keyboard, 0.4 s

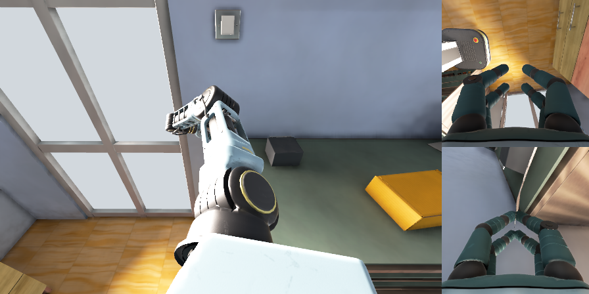R 12 444 676, 89 37 27, -25 89 -39, 0, tips 19 -5 131, 19 6 131, -19 5 130, -19 -6 130. L -490 365 -136, -2 100 0, -99 -2 15, 20, tips 18 18 131, 19 -18 131, -19 -18 131, -19 18 131. Base. Head -80 38. Camera 1339, 0 62 79, 100 0 0

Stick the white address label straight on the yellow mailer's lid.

R> a75 f42 s25 k23 q19 j11 L> x1
